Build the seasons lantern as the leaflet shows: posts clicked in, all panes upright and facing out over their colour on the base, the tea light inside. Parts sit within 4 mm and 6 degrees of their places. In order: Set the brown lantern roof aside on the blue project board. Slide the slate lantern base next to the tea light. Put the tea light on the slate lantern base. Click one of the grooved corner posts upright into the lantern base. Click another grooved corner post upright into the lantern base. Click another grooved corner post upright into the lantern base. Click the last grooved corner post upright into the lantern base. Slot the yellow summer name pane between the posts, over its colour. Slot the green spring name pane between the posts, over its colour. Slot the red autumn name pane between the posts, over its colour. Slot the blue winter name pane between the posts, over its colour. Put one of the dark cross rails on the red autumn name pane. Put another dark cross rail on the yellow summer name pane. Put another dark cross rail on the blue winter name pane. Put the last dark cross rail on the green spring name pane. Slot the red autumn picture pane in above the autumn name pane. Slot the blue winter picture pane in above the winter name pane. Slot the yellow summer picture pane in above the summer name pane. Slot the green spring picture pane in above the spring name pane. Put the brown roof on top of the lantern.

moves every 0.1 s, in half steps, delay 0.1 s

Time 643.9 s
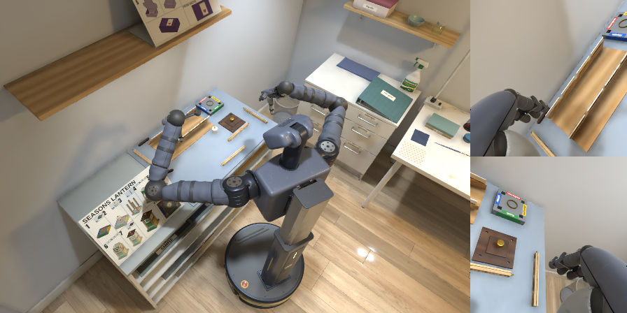C553 R552780551500600500454500589096t515488623i521606624m504606625r487607622l472604602e640759531 L438775494500600500546500411096t515512623i521394624m504394625r487393622l472396602e428771409

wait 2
Ri501500500r500489501l500498501
Ri502500500m501500500r500458494l502476507
Ri502500500m502500500r502437467l506446496
Rm502500500r503451448l507440468
Rl505463455
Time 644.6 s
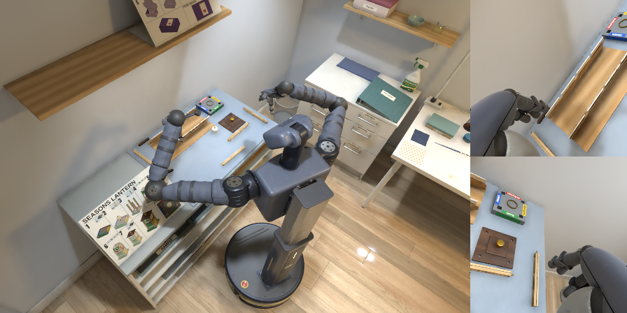C553 R552780551500600500454500589096t515488623i523605624m505606625r488561612l474575609e640759531 L438775494500600500546500411096t515512623i521394624m504394625r487393622l472396602e428771409

Rl501490466
hold
Rt500501500i500498501m500499500r500501495l500501494
R495506503500498500500t500509501i500488501m500491500
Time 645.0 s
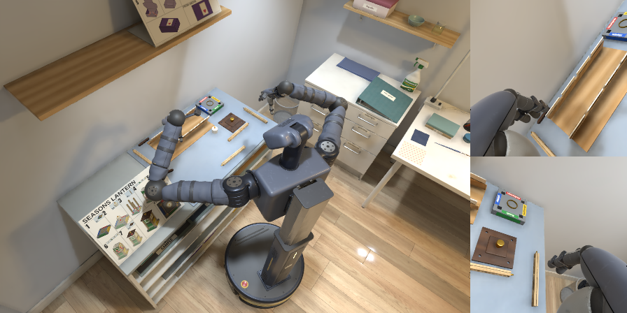C553 R552780551500600500454500589096t515488623i523606624m506606625r490539571l478538563e640759531 L438775494500600500546500411096t515512623i521394624m504394625r487393622l472396602e428771409

R487514510500496500500t500512501i500486501m500488500
R472532521500494500500t500515501i501489500m500488500r500500499 L500500500
R454550535500490500500t500513500i501490500m500488500
R441566545500486500500t500513500i500489500m500488500
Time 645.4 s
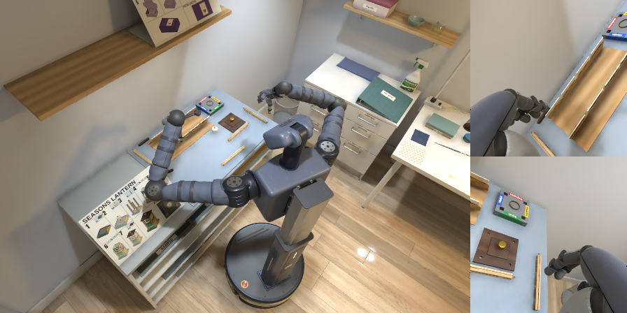C553 R549784553500600500452500588077t515500624i523591626m506595625r490540566l479539560e639761532 L438775494500600500546500411096t515512623i521394624m504394625r487393622l472396602e428771409

R434576550500482500500t500507500i500489500m500488500
R431580550502482501500t500505500i500496500m500495500
R431582550502482501500t500504500i500497500m500495500
R431582550502482501500e445532507
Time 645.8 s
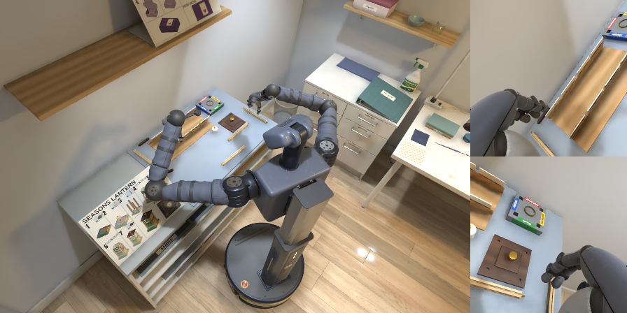C553 R536799563500600499442501581053t515512624i524579626m506581625r490540566l479539560e629768535 L438775494500600500546500411096t515512623i521394624m504394625r487393622l472396602e428771409

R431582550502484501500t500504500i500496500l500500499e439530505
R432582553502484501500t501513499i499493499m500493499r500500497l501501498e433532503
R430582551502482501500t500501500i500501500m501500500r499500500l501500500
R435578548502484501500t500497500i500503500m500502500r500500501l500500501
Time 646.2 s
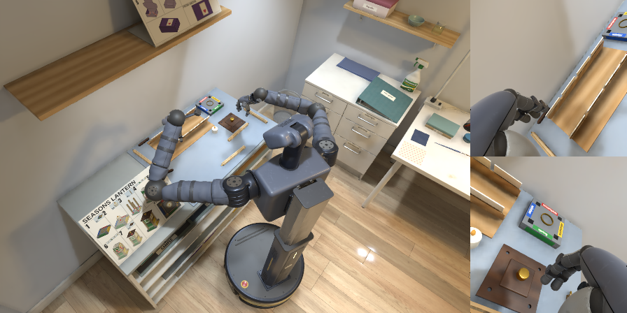C553 R521817574501600499432501573042t515519624i524575625m506577625r490540565l479539559e616775536 L438775494500600500546500411096t515512623i521394624m504394625r487393622l472396602e428771409

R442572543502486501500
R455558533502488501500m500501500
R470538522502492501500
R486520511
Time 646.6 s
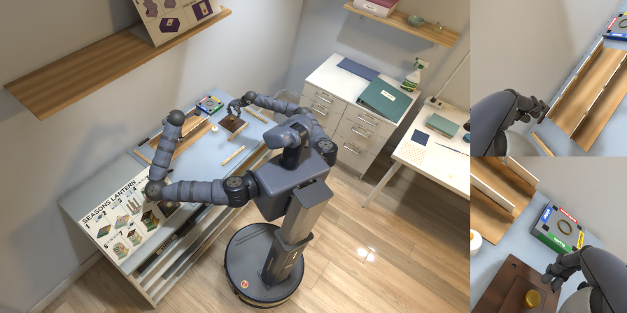C553 R509832583501600499424501565047t515516624i524578625m506578625r490540566l478539560e600781534 L438775494500600500546500411096t515512623i521394624m504394625r487393622l472396602e428771409

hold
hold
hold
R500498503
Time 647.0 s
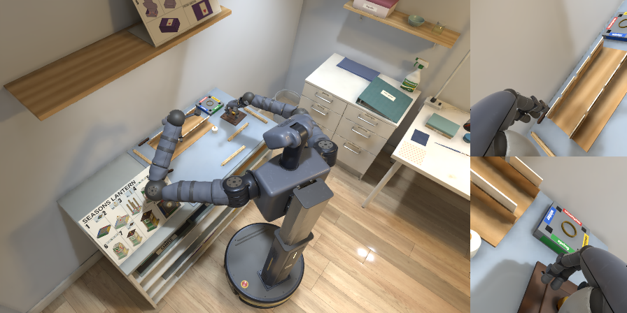C553 R507835584500600500424500564047t515516624i524578625m506578625r490540566l478539560e598783534 L438775494500600500546500411096t515512623i521394624m504394625r487393622l472396602e428771409

R503496515499498502500
R506494531499494502500
R510496554500492500500
R513498570500492500500
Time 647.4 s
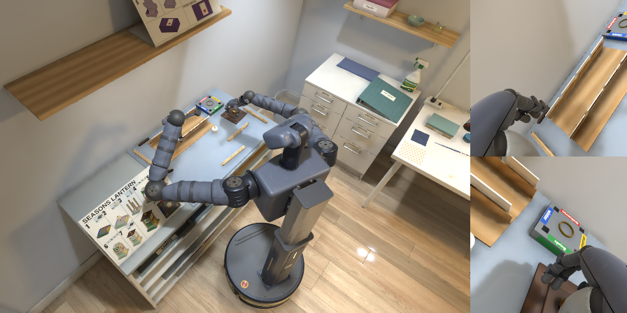C553 R508834588500600499422500563047t515516624i524578625m506578625r490540566l478539560e596782534 L438775494500600500546500411096t515512623i521394624m504394625r487393622l472396602e428771409

R512502558500492500500
R508504538502494501500
R503502518
hold
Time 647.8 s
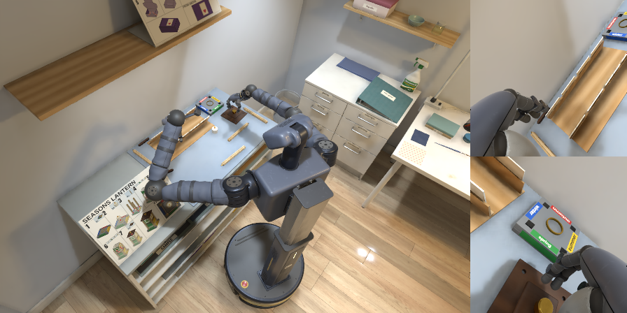C553 R510834599500600499419500559047t515516624i524578625m506578625r490540566l478539560e588781532 L438775494500600500546500411096t515512623i521394624m504394625r487393622l472396602e428771409

hold
hold
hold
R503506505t500505500i500495500m500495500
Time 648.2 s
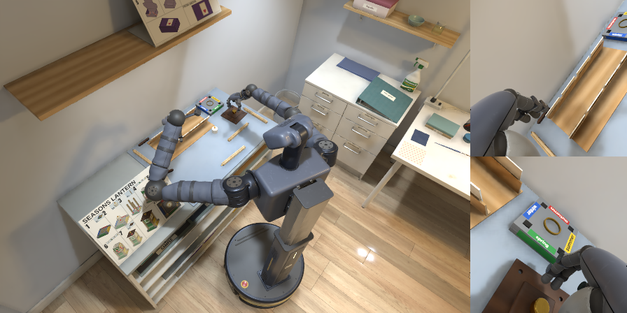C553 R510834600499600500419500558047t515516624i524578625m506578625r490540566l478539560e587780532 L438775494500600500546500411096t515512623i521394624m504394625r487393622l472396602e428771409

R504514511
R504526514t500505500i500495500m500495500
R503534513500500497500t500504500i500495500m500495500
R502534507t500504500i500495500m500495500
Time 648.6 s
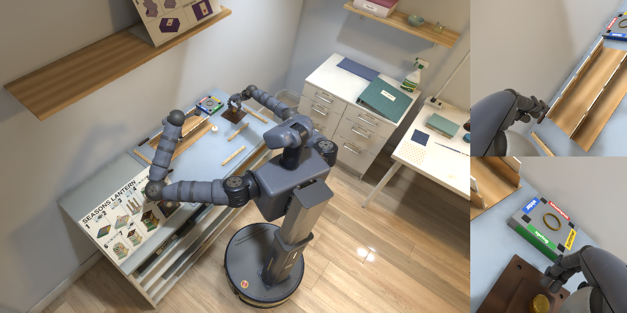C553 R511838603500600500419500559036t515521624i524572626m506573625r490540566l478539560e584781531 L438775494500600500546500411096t515512623i521394624m504394625r487393622l472396602e428771409

R499526502t500504500i500495500m500495500
R502514501t500504500i500495500m500495500
R503504500t500504500i500495500m500495500
Rt500504500i500494500m499500500
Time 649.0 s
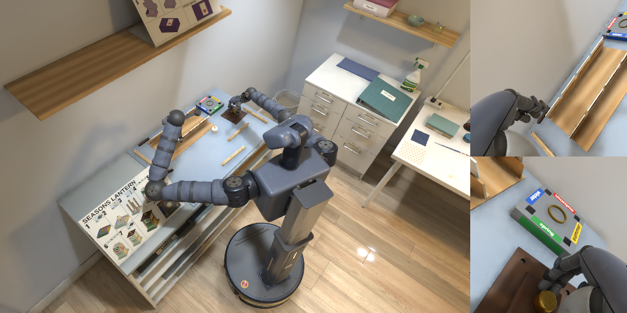C553 R511843603501600500419501559027t515525624i524567626m506567625r490540566l478539560e578781528 L438775494500600500546500411096t515512623i521394624m504394625r487393622l472396602e428771409

Rt500504500i500494500m500501500
Rt499504500i500500499
Rt500503499i499497499m500497499
Rt501509497i499494498m500494498r500500498l500500498
R500500500t501514495i499490497m500492497r500500497l501500497
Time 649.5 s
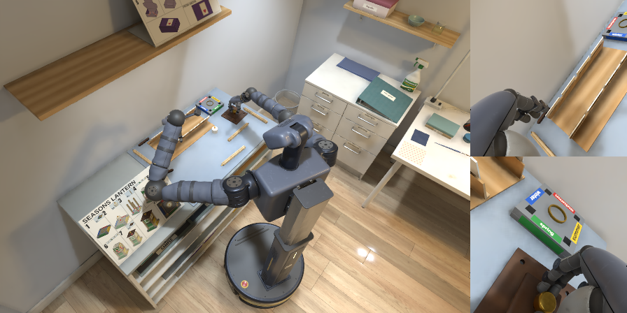C553 R511843603501600500419501559021t515529625i524564626m506566625r490540566l478539560e579782528 L438775494500600500546500411096t515512623i521394624m504394625r487393622l472396602e428771409

Rt501510497i499493498m500496498r500500497
Rm500496499r500500497l501501497
Rr500500497
Rr500500497l500500498
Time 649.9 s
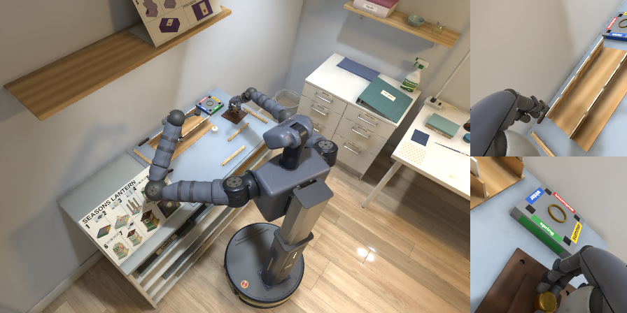C553 R511843603501600500419501559019t515529624i524562625m506564624r490540563l479539557e579782528 L438775494500600500546500411096t515512623i521394624m504394625r487393622l472396602e428771409

Rr500500497l500500498
R497498500
Rr500501497l500501498
hold
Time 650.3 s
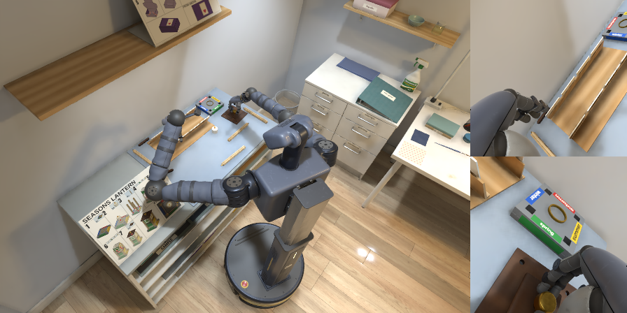C553 R511843603501600500419501559019t515529624i524562625m506564625r490540559l479540554e578782528 L438775494500600500546500411096t515512623i521394624m504394625r487393622l472396602e428771409

hold
Rr499501499l500501499
R503494500
R503486500
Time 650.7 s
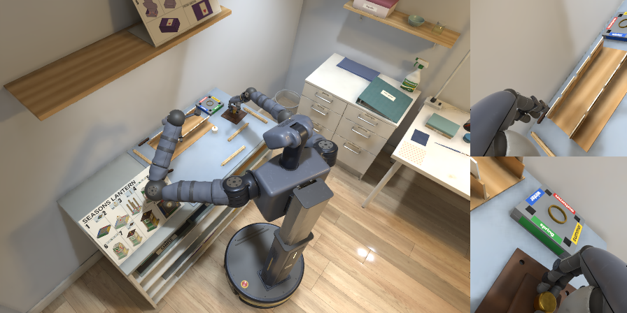C553 R511843603501600500419501559019t515529624i524562625m506564625r490541557l478541552e578781528 L438775494500600500546500411096t515512623i521394624m504394625r487393622l472396602e428771409

R500470497r500501499
R495452491
R487440474r500501499l500500499e549480519
R478438448499502502500t502512497i499493498m500495498
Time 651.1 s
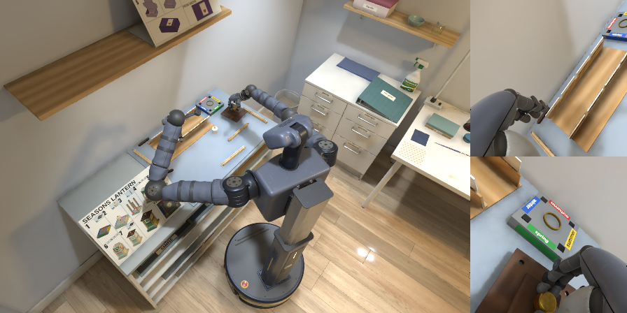C553 R510836602501600500419501559019t515529624i524562625m506564625r490542556l478542551e582780530 L438775494500600500546500411096t515512623i521394624m504394625r487393622l472396602e428771409

R468446422499504502500t502514497i499492498m499494498
R457456401t502514496
R450466387500502500500t502515496i498490497m500493497
R448474380498504499500
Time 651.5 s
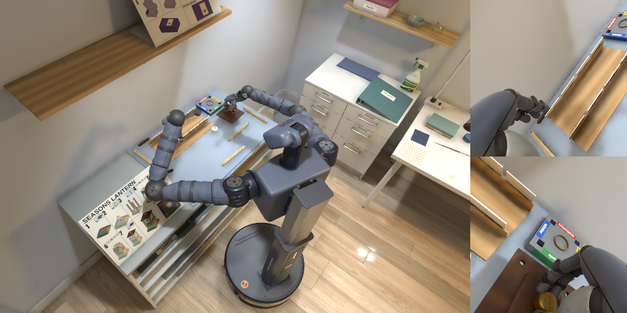C553 R503825585500600500420500560018t515530624i524562626m506564625r490543556l478542551e593777534 L438775494500600500546500411096t515512623i521394624m504394625r487393622l472396602e428771409

R448482380
R446490379499504502500
R448498380e469498493
R448502380498502499500
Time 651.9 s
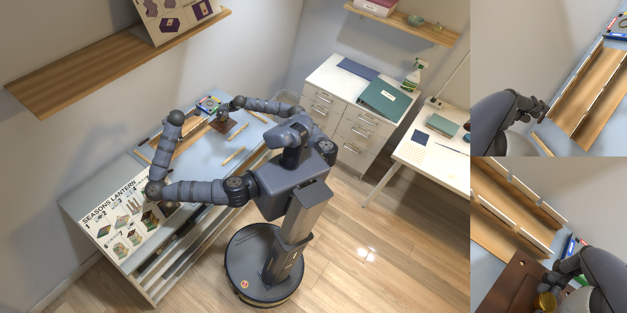C553 R493822562500600500422500562018t515530624i524562626m506564625r490543556l478542551e592778534 L438775494500600500546500411096t515512623i521394624m504394625r487393622l472396602e428771409

R448512383498504499500
R448526386
R455542399
R466552421500502500500
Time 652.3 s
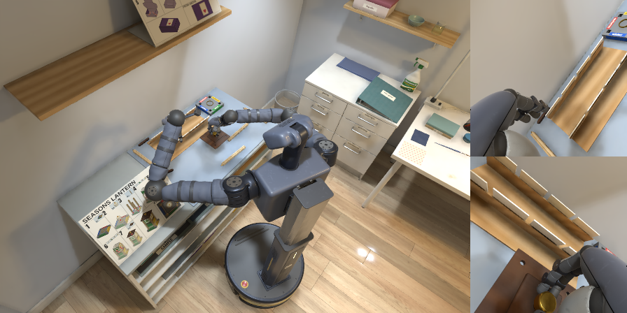C553 R480826534500600500423501564018t515530624i524562626m506564625r490543556l478542551e582779530 L438775494500600500546500411096t515512623i521394624m504394625r487393622l472396602e428771409

R479554447
R487542471
R496526489e492508494
R500510497
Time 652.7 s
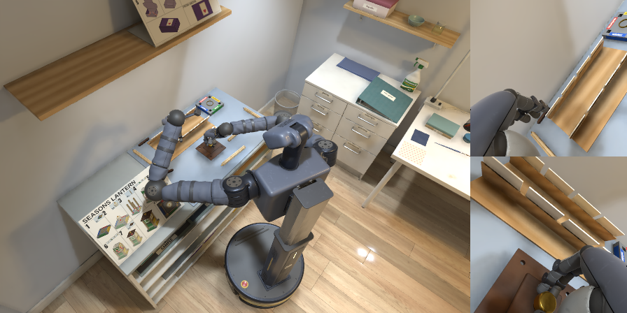C553 R476836525501600500424501565018t516530624i524562626m506564625r490543556l478542551e575786525 L438775494500600500546500411096t515512623i521394624m504394625r487393622l472396602e428771409

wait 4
R502500501
hold
R503500500
hold
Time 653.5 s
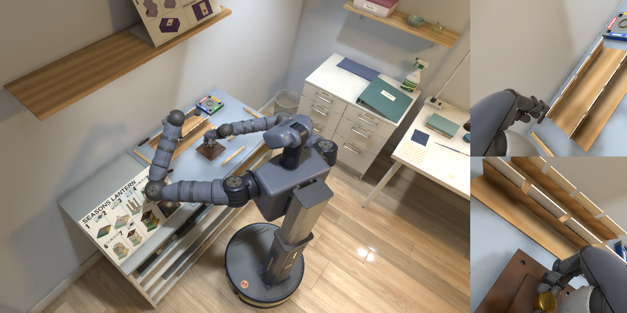C553 R476837525500600500424501565018t516530624i524562626m506564625r490543556l478542551e575786525 L438775494500600500546500411096t515512623i521394624m504394625r487393622l472396602e428771409

hold
R500506500499500502500
R500514500
R500520500499498502500
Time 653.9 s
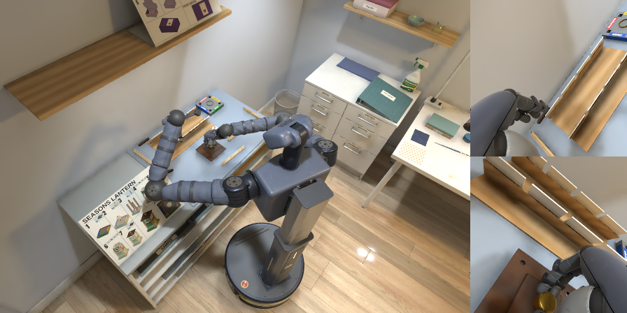C553 R476838524500600499424501565018t516530624i524562626m506564625r490543556l478542551e575786525 L438775494500600500546500411096t515512623i521394624m504394625r487393622l472396602e428771408

R498520499497498503500
R500516500499498502500
R500512500
hold
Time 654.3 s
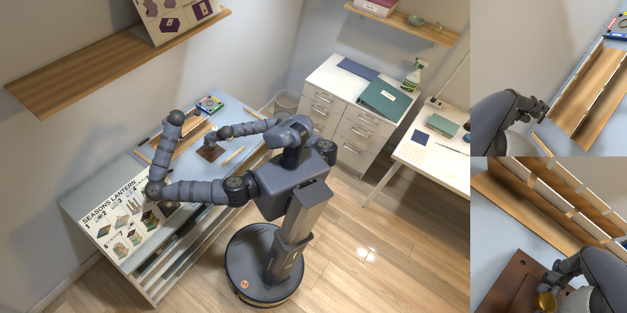C553 R476842524499600498423500564018t516530624i524562626m506564625r490543556l478542551e576789525 L438775494500600500546500411096t515512623i521394624m504394625r487393622l472396602e428771409

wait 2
Lm500501500
Li498500500m500515500r500508501l500501501
Li496500500m500547485r500538496l502520507
Li495500500m501554465r502562471l505552498
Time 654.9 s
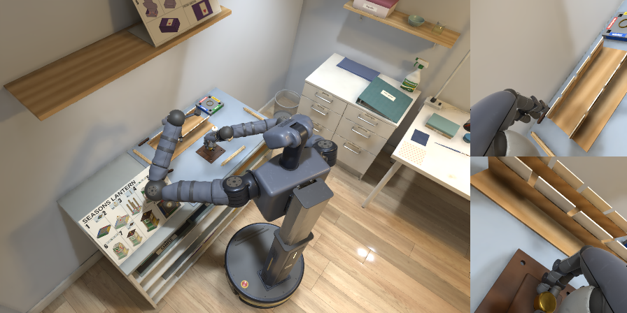C553 R476843524499600498423500564018t516530624i524562626m506564625r490543556l478542551e576789524 L438775494500600500546500411096t515512623i521394624m504398625r488395622l472396602e428771409

Lm502540454r502552451l507561471
Li498500500m502516466r503524452l505539452
Ll502512465
Lm501501495l500500484
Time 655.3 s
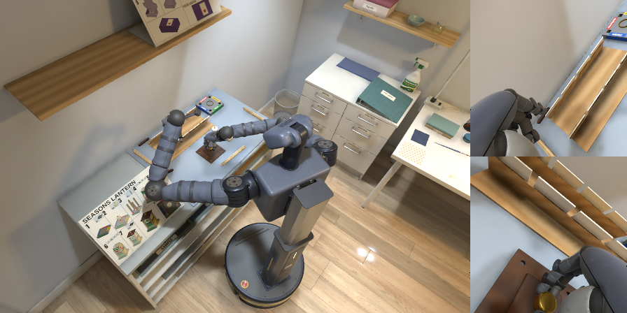C553 R476843524499600498423500564018t516530624i524562626m506564625r490543556l478542551e576789524 L438775494500600500546500411072t515512623i516396624m506455580r490460575l479462577e428771409

hold
Lm500500499l500499497e500492497
Le497480487
Le497468482
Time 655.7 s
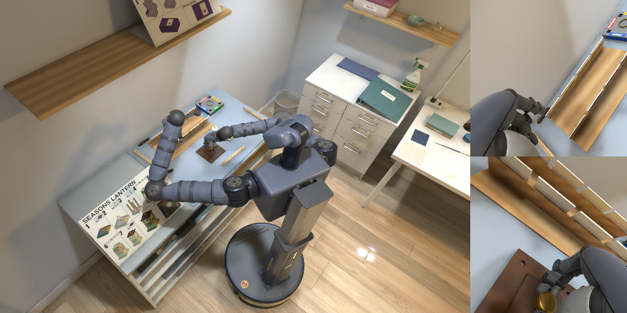C553 R476843524499600498423500564018t516530624i524562626m506564625r490543556l478542551e576789524 L438775494500600500546500411072t515512623i515394624m507456575r490460567l478461561e428770408

Le496466476
Le498466480
Le498472483
hold
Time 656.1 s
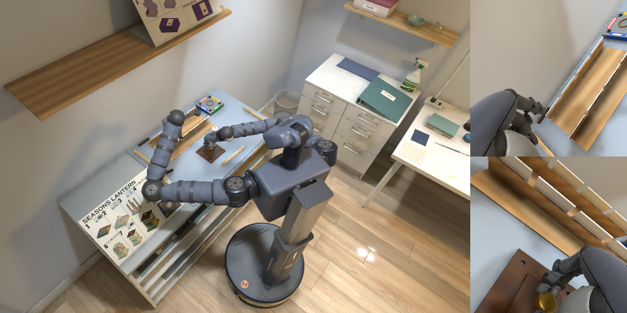C553 R476843524499600498423500564018t515530624i524562626m506564625r490543556l478542551e576789524 L438775494500600500546500411072t515512623i515394624m506456574r490460567l478461560e427764404

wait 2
R500498500t502512497i499493498m500495499
Rt501505499i500497499m500498499
R500496500t500499500i500501500m500501500
R500494500t500498500i500502500m500502500
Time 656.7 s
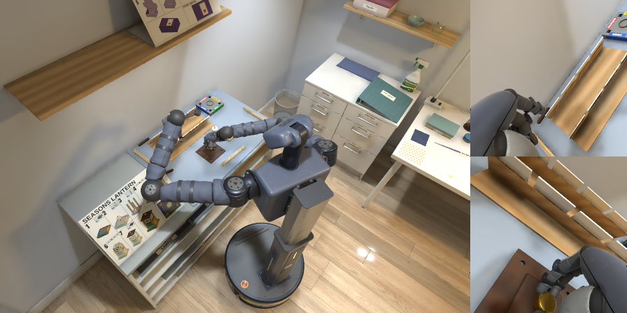C553 R476843524499600498423500564019t516529624i524562626m506564625r490543556l478542551e576789524 L438775494500600500546500411072t515512623i515394624m506456574r490460567l478461560e427762403

R500490500t500497500i499503500m500503500
R501486498t500496500i500504500m500504500
R503476500t500490500i500512500m500511500r500499502l500499501
R502464501i500511500m500509500r500498506l501498505
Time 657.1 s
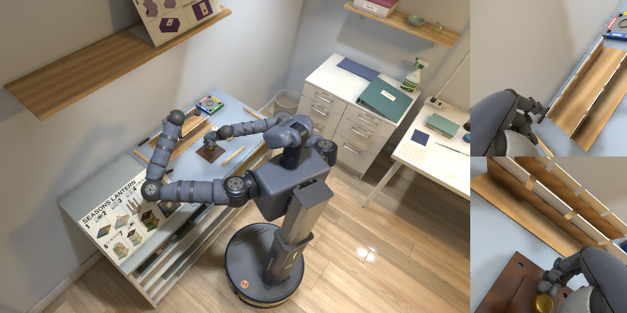C553 R476840524499600498423500564028t516525624i524567626m506569625r490543556l478541551e576788525 L438775494500600500546500411072t515512623i515394624m506456574r490460567l478461560e427762403

R500458500r500499505l501499504
R500456500r500499503l501499506
R500466500r500500502
R500478500r500500502l500499504e498482506
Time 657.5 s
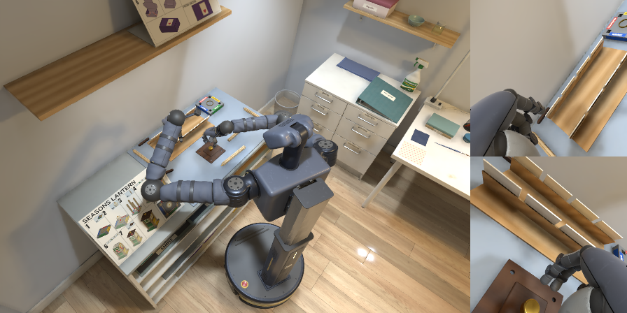C553 R476832524499600498423500564044t515517624i524576626m507576625r490541561l479539557e576785526 L438775494500600500546500411072t515512623i515394624m506456574r490460567l478461560e427762403

R500488500r500500502l500500502
Rr500500502
Rr500500502
Rr500500502
hold
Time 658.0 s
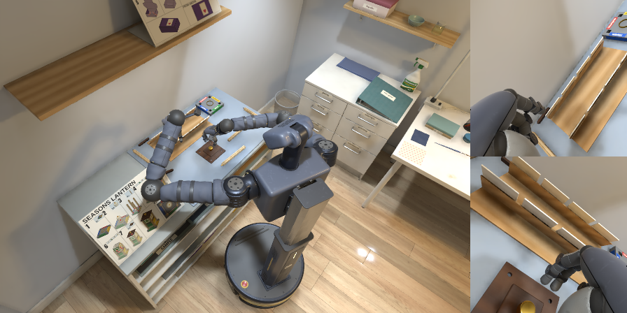C553 R476830524499600498423500564044t516517624i524576626m507576625r490541565l478539560e575782527 L438775494500600500546500411072t515512623i515394624m506456574r490460567l478461560e427762403

B500500494
B500500482
B500500468
R503500502 L505500504 B500500456
R505500504 B500500446
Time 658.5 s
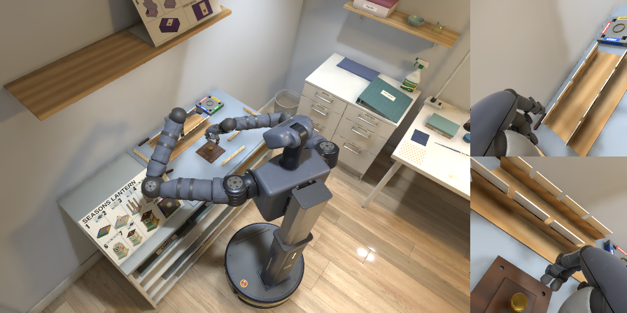C553 R479830527499600498425500566044t516517624i524576626m507576625r490541566l478539560e581782526 L440775498500600500543500410072t515512623i515394624m506456574r490460567l478461560e427762410

B500500437
L502498501 B500500431
L503498502 B500500426
R503500499 B500500422
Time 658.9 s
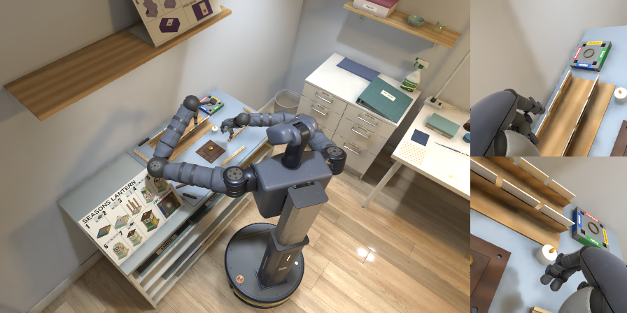C553 R500830541499600498437500578044t516517624i524576626m507576625r490541566l478539560e601782522 L457775518500600500527500404072t515512623i515394624m506456574r490460567l478461560e429762435

B500500421
B500500423
B500500427
B500500433
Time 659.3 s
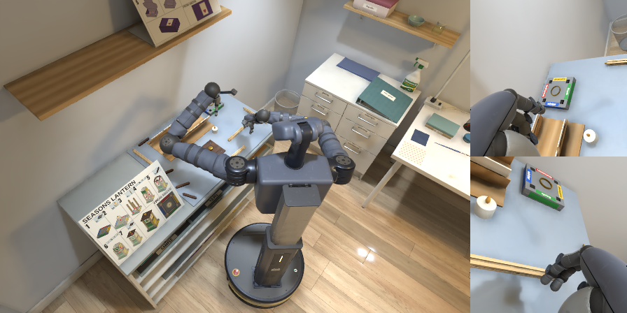C553 R535830554498600499459500591044t516517624i524576626m507576625r490541566l478539560e625783512 L488775544500600500502500400072t515512623i515394624m506456574r490460567l478461560e437762467

B500500441
L498500498 B500500451
R498500500 B500500462
L496500498 B500500474
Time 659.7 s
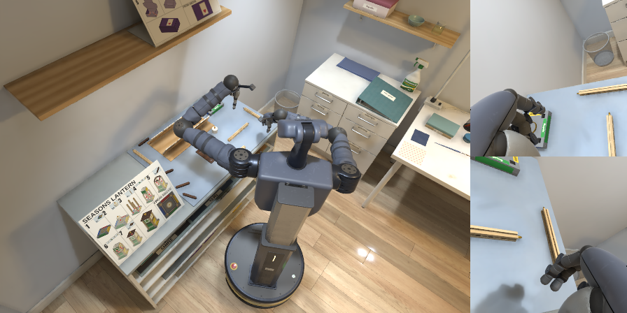C553 R559830557498600499474500597044t516517624i524576626m507576625r490541566l478539560e642783500 L510775555500600500486500401072t515512623i515394624m506456574r490460567l478461560e449762490

R496498500 B500500486
R494498500 L494500498 B505500500
L496500500 B518500515
B534501529
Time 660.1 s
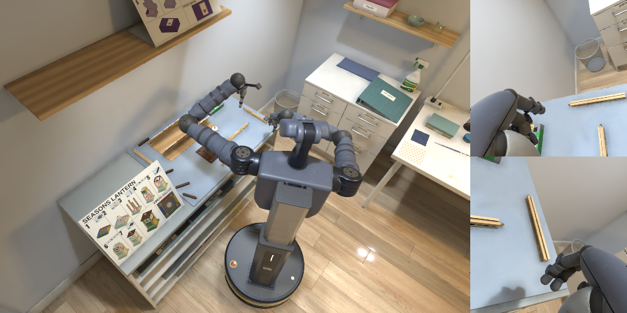C553 R568829558498600499481500598044t516517624i524576626m507576625r490541566l478539560e646783497 L519775558500600500479500402072t515512623i515394624m506456574r490460567l478461560e453762495

R500506508498500500500 L500506510 B546502539
R500508510 L498506512 B551502543
B549502539
B539501531
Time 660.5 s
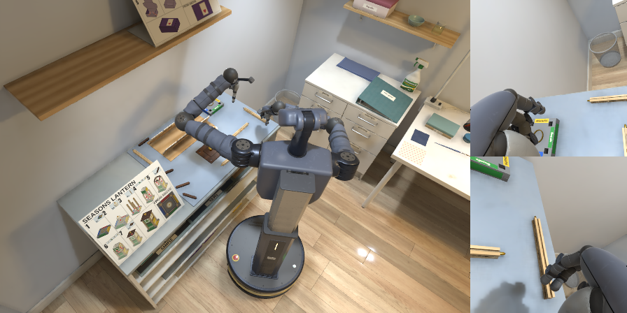C553 R557830572498600499472500596044t516517624i524576626m507576625r490541566l478539560e639783522 L509775568500600500488500401072t515512623i515394624m506456574r490460567l478461560e448762500

B523501519
R505494493 L505496491
hold
hold
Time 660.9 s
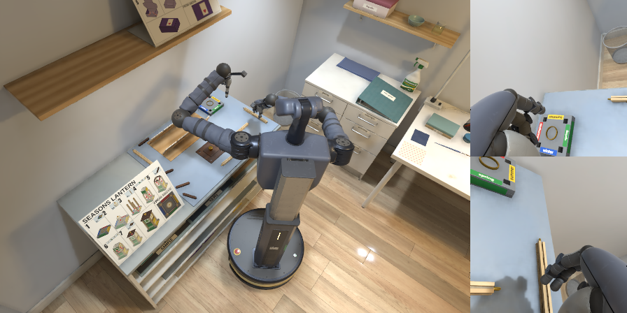C553 R547830585498600498465501594044t516517624i524576626m507576625r490541566l478539560e634783537 L499775578500600499496499400072t515512623i515394624m506456574r490460567l478461560e444762503

hold
hold
hold
hold
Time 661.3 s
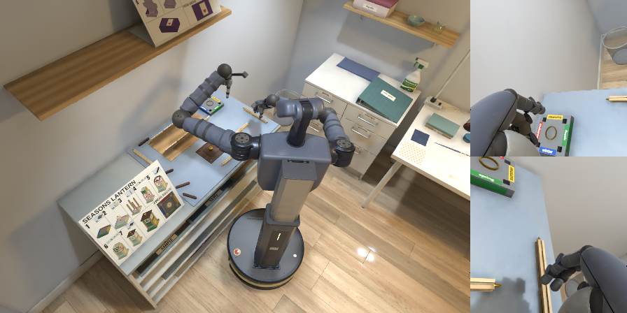C553 R548830584498600499465501594044t516517624i524576626m507576625r490541566l478539560e635783537 L499775577500600500495500400072t515512623i515394624m506456574r490460567l478461560e445762503

hold
hold
hold
R514496500 L497508506500502500500t500493502i500507502
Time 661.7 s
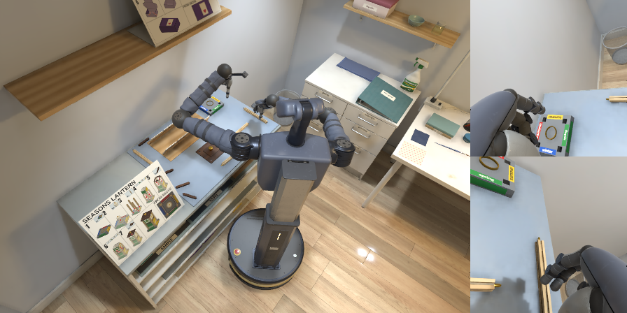C553 R548830584498600499465501594044t516517624i524576626m507576625r490541566l478539560e635783537 L499775576500600500495500400072t515512623i515394624m506456574r490460567l478461560e445762503

R533486497 L494516511500506500500t500488502i500511502
R563474496 L489530518500510500500t500489501i500508501
R588466496 L486544526500514500500t500497500i500504500
R606458495e598478481 L482554534500516500500t500499499i500502499
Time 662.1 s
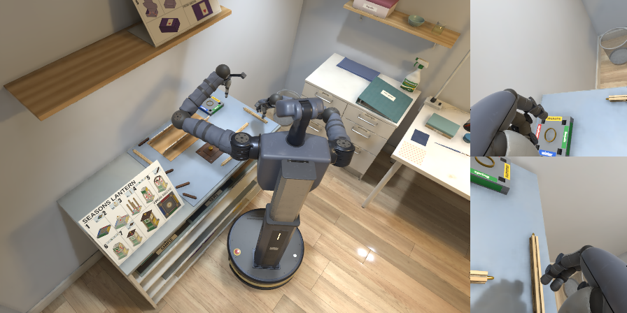C553 R554827584498600499465500594044t516517624i524576626m507576625r490541566l478539560e642782536 L498778579500600500491500400056t515501625i515405626m506456574r490460567l478461560e444764502

R616454494e603470474 L482560538500518500500t500493501i500509501m500500499r500500499l501500499
R620452495500500498500e605472464 L480562537500518500500t500499500i500501500m499500500l501500500
R621452493e600472457 L478562537502518500500
R619454493e595472450 L478562537502520500500
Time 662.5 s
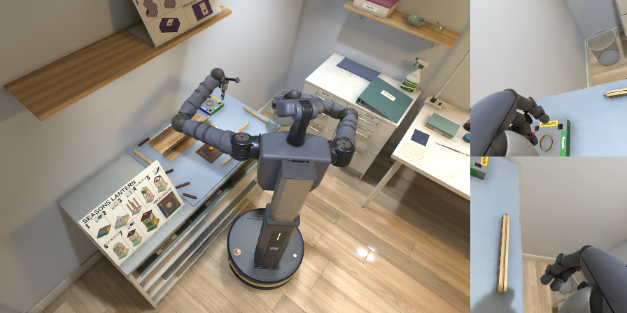C553 R578817583498600499465500594044t516517624i524576626m507576625r490541566l478539560e663777530 L494791587500600499479499402049t515497625i515410626m506456574r490460566l479461559e444768501

R621454493 L480562537500520500500m501500500
R620452495 L480560539500518500500m501500500
R620454495 L480562539502518500500
R618452495 L480562537502518500500
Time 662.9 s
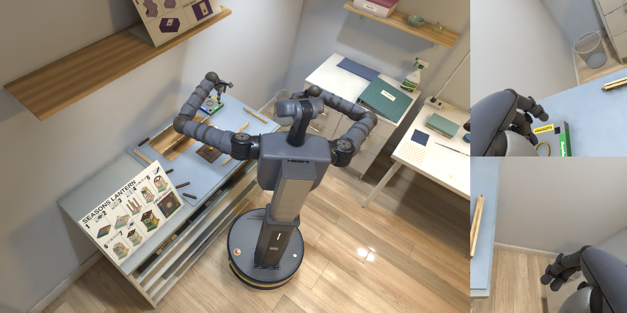C553 R604807581499600500465500594044t516517624i524576626m507576625r490541566l478539560e683771518 L489804595500600499465499406054t515500625i515407625m506456574r490460566l479461560e445772503

R619452493 L478562537500518500500
R619452493500500498500e553472434 L478562537500518500500
R620454495e545474436 L478562537502520500500
R620452495e538478439 L480560539502520500500
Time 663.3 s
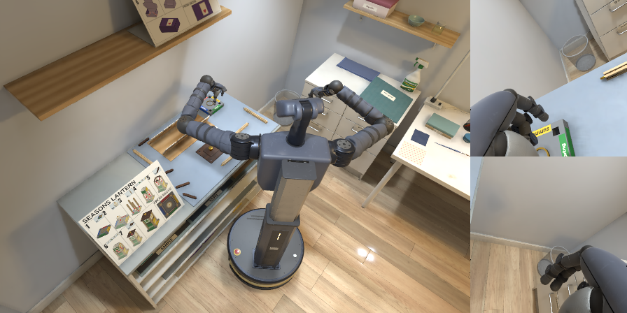C553 R630797580499600500465500594044t516517624i524576626m507576625r490541566l478539560e697767504 L485818603500600499452499412054t515500625i515407625m506456574r490460566l479461560e449777508

R618454495 L480560537500518500500
R610458493 L480558533500516500500
R596462495 L483550532502514500500
R570472495500500498500 L488536522502512500500
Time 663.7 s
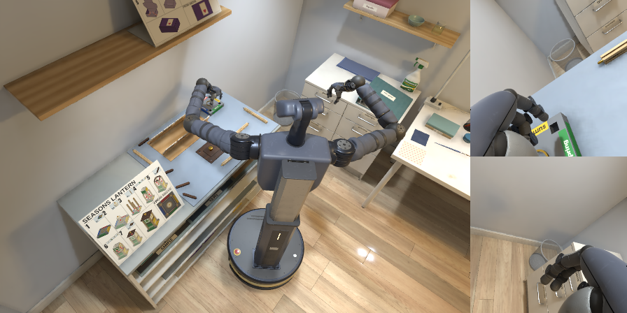C553 R655787579499600500465500594044t516517624i524576626m506576625r490541566l478539560e704763491 L480831611501600499441500419054t515500625i515407625m506456574r490460566l479461560e456782515

R545482497 L492522513
R520492499 L495510505
L498502502500502502500
L500500500
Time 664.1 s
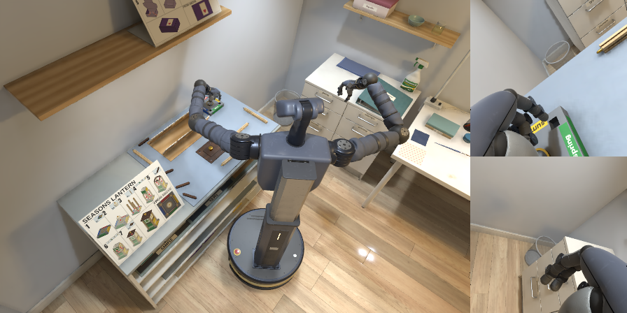C553 R666783578500600500465500594044t516517624i524576626m506576625r490541566l478539560e705762487 L479836614501600500437500423054t515500625i515407625m506456574r490460566l479461560e461785519

R500500500 L500500500500500500500
hold
L500508502
L502516502
